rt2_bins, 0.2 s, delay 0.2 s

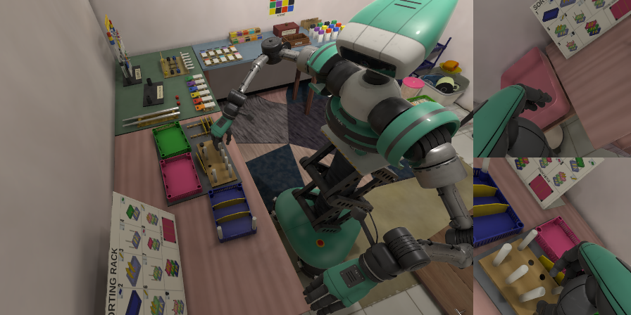R 498 -240 135, 1 0 -100, 94 35 1, 24, tips 15 20 124, 15 74 125, 6 43 74, -10 40 66, -21 39 60. L 426 418 236, 0 -1 -100, -100 1 0, 96, tips 15 12 123, 21 -106 124, 4 -106 125, -13 -107 122, -28 -104 102. Base. Camera 668 486 907, -20 -62 -76, -94 35 -4

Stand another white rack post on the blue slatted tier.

0 128 129 128 128 128 128 191 128 128 128 128 128 128 128 128 128 128 128 128 128 128 128 128 128 128 128 128 128 0 128 128 128 128 128 128 128 128 128 128 128 128 128 128 128 128 128 128
